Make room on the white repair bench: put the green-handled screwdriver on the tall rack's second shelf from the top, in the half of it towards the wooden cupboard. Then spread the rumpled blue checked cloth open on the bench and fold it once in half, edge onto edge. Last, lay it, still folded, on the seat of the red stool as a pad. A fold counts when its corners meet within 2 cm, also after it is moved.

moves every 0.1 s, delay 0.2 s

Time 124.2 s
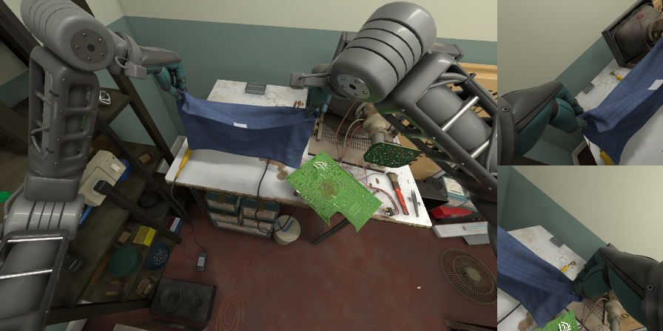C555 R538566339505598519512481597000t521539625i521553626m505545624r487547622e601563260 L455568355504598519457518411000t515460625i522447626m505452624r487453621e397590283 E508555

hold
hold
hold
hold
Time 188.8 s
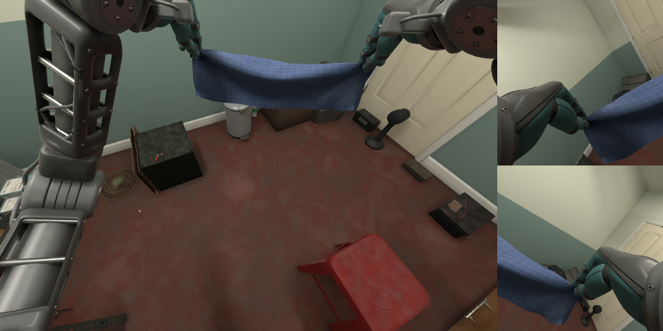C555 R559541343507591542513458590000t512538625i522550626m504553627r487547622e612556250 L471541356506591542486542410000t518462625i522448626m504454625r487453622e412578291 E508555

Lt504452471 B500500431
B500500434
B500500438
Li496529484 B500500442
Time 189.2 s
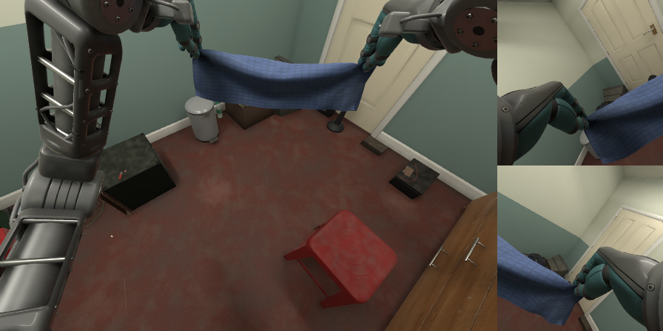C555 R559541343507591542513458590000t512538625i522550626m504553627r487547622e612556250 L471541356506591542486542410000t518462625i522447626m504455625r487453622e412578291 E508555

B501500445
B501500448
B500500452
B499500456
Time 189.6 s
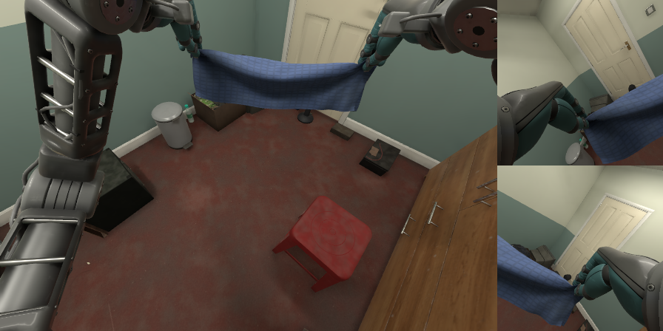C555 R559541343507591542513458590000t512538625i522550626m504553627r487547622e611556252 L471541356506591542486543411000t519461625i522447626m505458623r487453622e410578289 E508555

Li496530484 B500500460
B500500463
B500500468
B500500472
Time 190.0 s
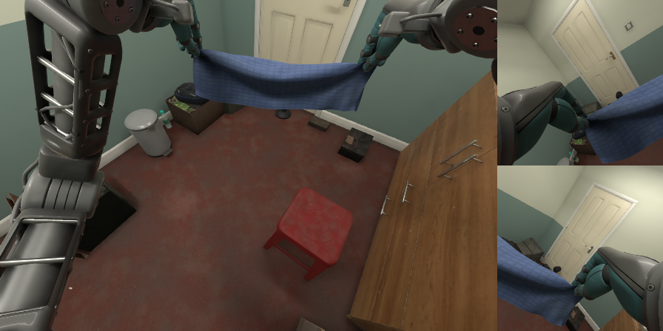C555 R559541343507591542513458590000t512538625i522550626m504553627r487547622e612556250 L471541356506591542486543410000t519461625i522446627m505458623r487453622e412578291 E508555

B500500476
B500500480
B500500485
B500500489
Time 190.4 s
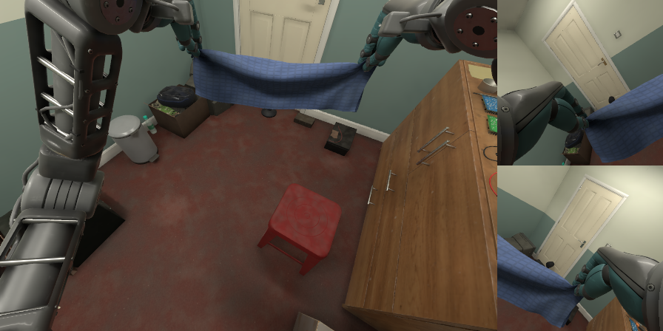C555 R559541343507591542513458590000t512538625i522550626m504553628r487547622e612556250 L471541356506591542486543411000t519461625i522446627m505458623r487453622e412578291 E508555

B500500494
hold
hold
hold
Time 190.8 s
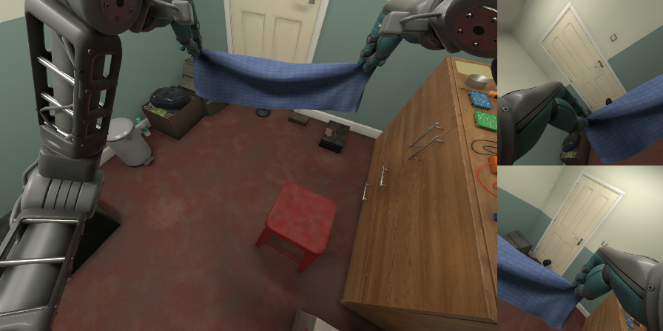C555 R559541343507591542513458590000t512538625i522550626m504553628r487547622e612556250 L471541356506590542486543411000t519461625i522446627m505458623r487453622e412578291 E508555

hold
hold
hold
hold
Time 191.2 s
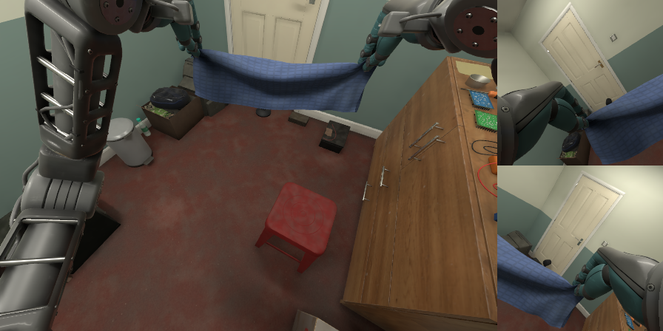C555 R559541343507591542513458590000t512538625i522550626m504553628r487547622e612556250 L471541356506590542486543411000t519461625i522446627m505458623r487453622e412578291 E508555

hold
hold
hold
hold
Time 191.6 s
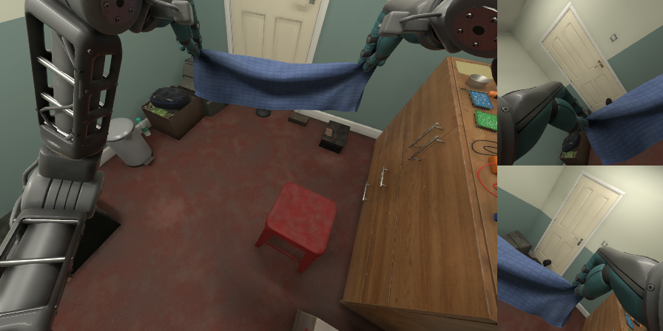C555 R559541343507591542513458590000t512538625i522550626m504553628r487547622e612556250 L471541356506590542486543411000t519461625i522446627m505458623r487453622e412578291 E508555

hold
hold
hold
hold
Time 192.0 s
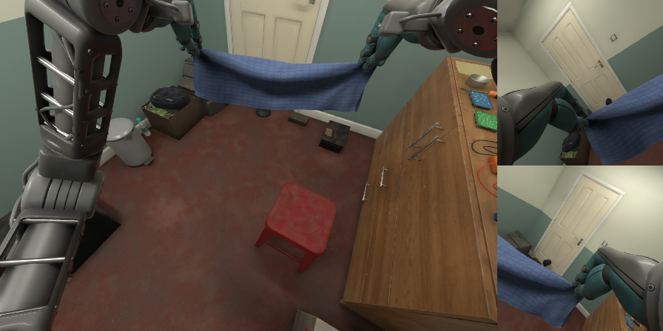C555 R559541343507591542513458590000t512538625i522550626m504553628r487547622e612556250 L471541356506590542486543411000t519461625i522446627m505458623r487453622e412578291 E508555

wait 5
B500500498
B501502491
B502506480
B504510467
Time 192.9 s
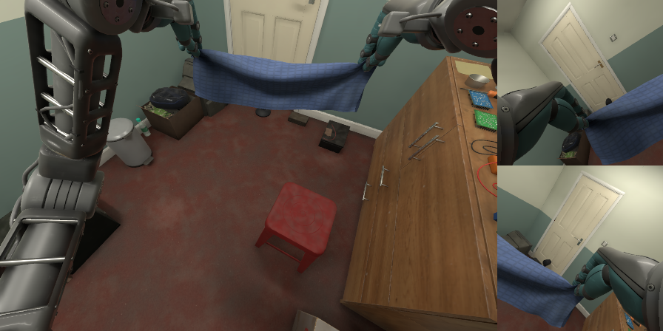C555 R559541343507591542513458590000t512538625i522550626m504553628r487547622e612556250 L471541356506590542486543411000t519461625i522446627m505458623r487453622e412578291 E508555

B505513455
B505516444
B506520435
B506522428
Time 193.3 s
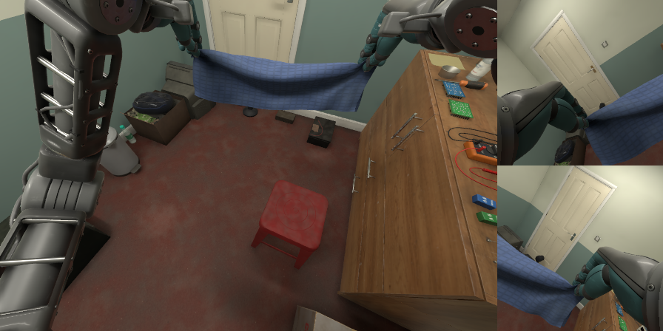C555 R559541343507591542513458590000t512538625i522550626m504554628r487547622e612556253 L471541356506590542486543411000t519460625i522446627m505458623r487453622e410578289 E508555

B505524423
B503526420
B502527418
Lm501508495 B501526418
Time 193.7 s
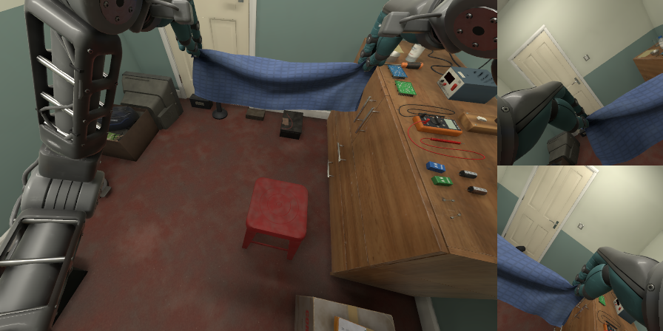C555 R559541343507591542513458590000t511539625i522550626m504554628r487547622e612556250 L471541356506591542486543410000t519460625i522446627m505458623r487453622e412578291 E508555

B500525421
B498524426
B496521433
B496518441
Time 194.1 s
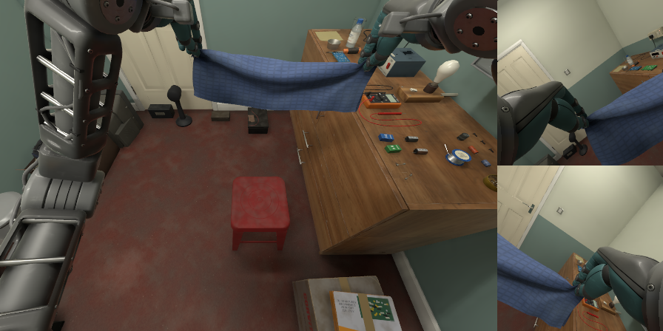C555 R559541343507591542513457590000t511539625i522550626m504554628r487547622e612556250 L471541356506591542486543410000t519460625i522446627m505459622r487453622e412578291 E508555

B497515451
B497511461
B497507473
B498504486
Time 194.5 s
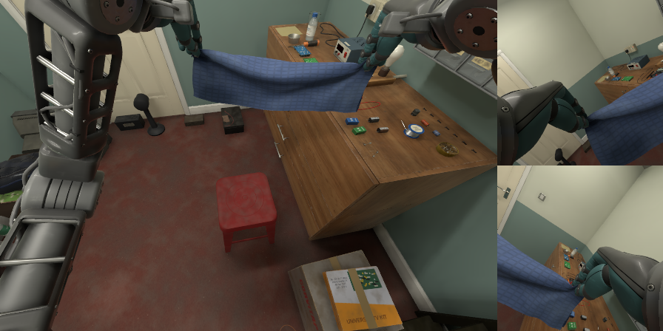C555 R559541343507591542513458590000t511539625i522550626m504554628r487547622e612556250 L471541356506590542486543411000t519460625i522445627m505459622r487453622e412578291 E508555

hold
hold
hold
hold
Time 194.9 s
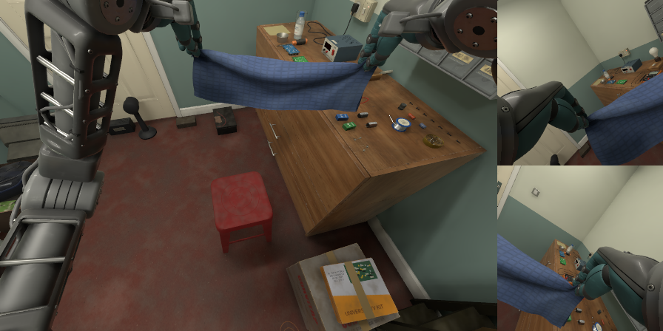C555 R559541343507591542513458590000t511539625i522550626m504554628r487547622e612556250 L471541356506590542486543411000t519460625i522445627m505459622r487453622e412578291 E508555

hold
hold
hold
hold
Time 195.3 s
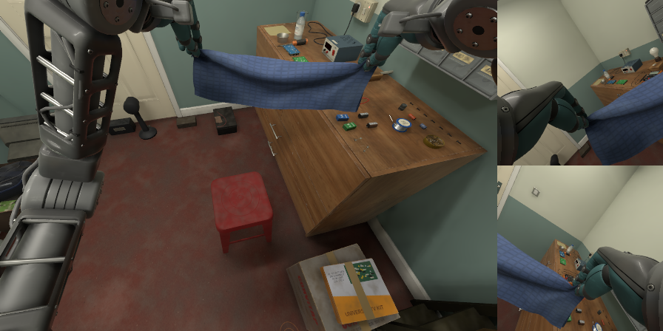C555 R559541343507591542513458590000t511539625i522550626m504554628r487547622e612556250 L471541356506590542486543411000t519460625i522445627m505459622r487453622e412578291 E508555

hold
hold
hold
hold
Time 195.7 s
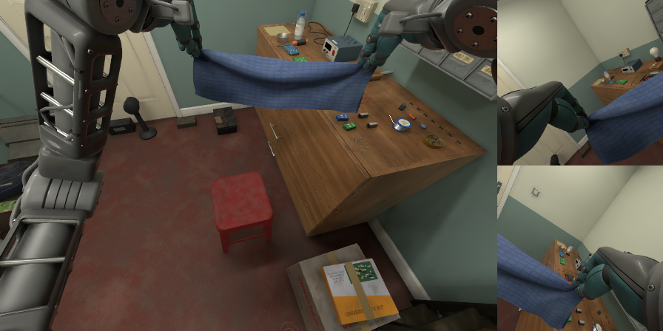C555 R559541343507591542513458590000t511539625i522550626m504554628r487547622e612556250 L471541356506590542486543411000t519460625i522445627m505459622r487453622e412578291 E508555

hold
hold
hold
hold
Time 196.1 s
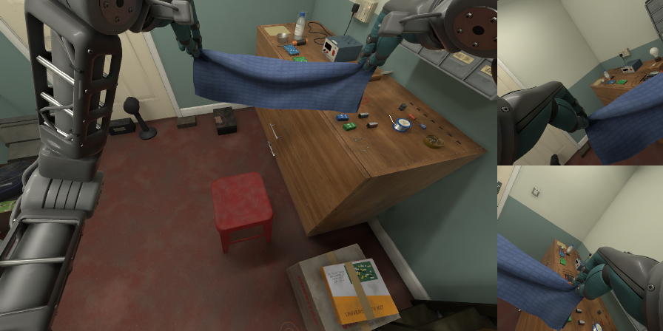C555 R559541343507591542513458590000t511539625i522550626m504554628r487547622e612556250 L471541356506590542486543411000t519460625i522445627m505459622r487453622e412578291 E508555

hold
hold
hold
hold
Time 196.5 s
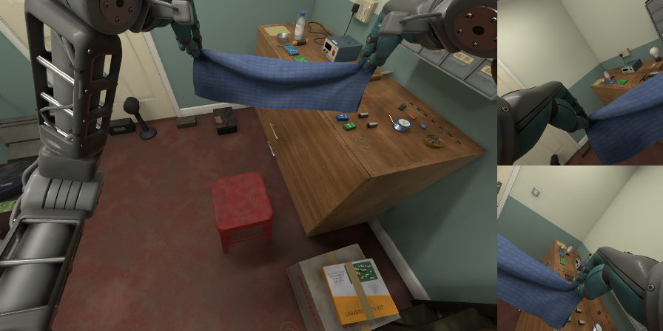C555 R559541343507591542513458590000t511539625i522550626m504554628r487547622e612556250 L471541356506590542486543411000t519460625i522445627m505459622r487453622e412578291 E508555

hold
hold
hold
R494521494499501500500 L495521498499502500500
R487541489 L489541496499503501500
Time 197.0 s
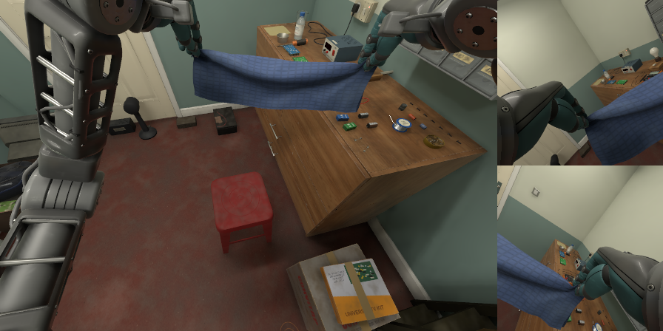C555 R559541343507591542513458590000t511539625i522550626m504554628r487547622e612556250 L471541356506590542486543411000t519460625i522445627m505459622r487453622e412578291 E508555

R483554485498502500500 L485554494499504501500
R483552484 L485552493499504501500
R484552486498502500500e505518497 L486552495498504501500
R484552487498502500500e502516499 L487551496498504501500
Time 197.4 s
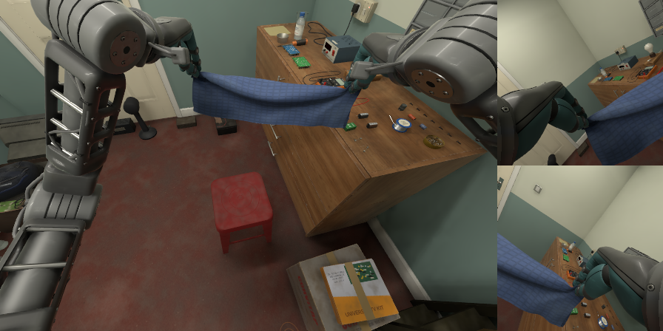C555 R554557338507591540515459590000t511539625i522550625m504554628r487547622e615564249 L467558354507591541482542411000t519460625i522445627m505460622r487453622e402592285 E508555

R483551486498502500500 L487552495498504501500
R483552485498502500500 L486552495498504501500
R484552485 L486552495498504501500
R484552486498501500500e498519501 L486551495498504501500
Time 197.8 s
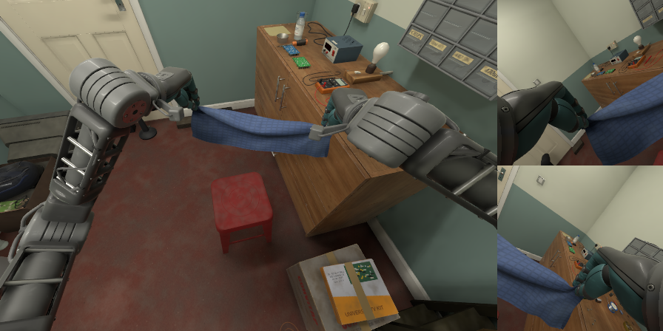C555 R547579333508592538517461590000t511539625i522550625m504554628r487547622e615572249 L462579352508592538477539411000t519459625i522445627m505461621r487453622e392605274 E508555

R484551486498502500500e496517503 L487551495499504501500t505458473i496534483m500502499
R484551486498502500500 L486552495499504501500e476512467
R483552486498502500500 L486552495499504500500t506462475
R483552486498502500500 L486551495498504500500
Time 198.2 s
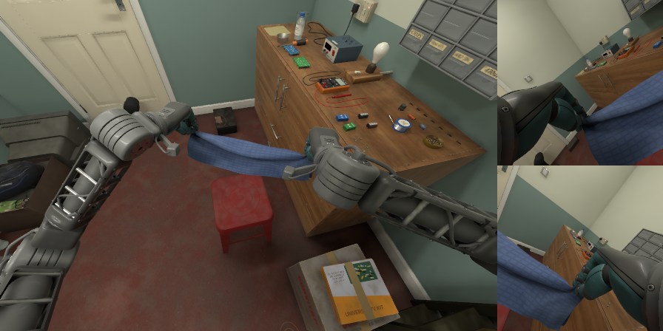C555 R540600327509593536519463591000t511539625i522550625m504554628r487547622e613579250 L456600349509593536471537412000t516453623i522443627m505464620r487453622e382612261 E508555

R483552486 L486552495498504501500
R484551486499502500500 L486551495499504501500
R484551486498502500500e487523504 L486552495499504501500
R484552486e486523503 L486552495499504501500
